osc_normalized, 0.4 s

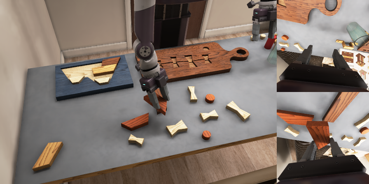R 542 -262 118, 37 23 -90, -54 84 0, 46. L 348 264 191, 40 0 -92, 0 100 0, 68. Base. Camera 1087 -474 828, -65 15 -75, 23 97 -1

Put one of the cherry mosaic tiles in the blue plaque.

[-0.091, -0.077, 0.017, -0.004, -0.002, -0.448, 0.23, 0.000, 0.000, 0.000, 0.000, 0.000, 0.000, -0.46, 0.000, 0.000, 0.000]
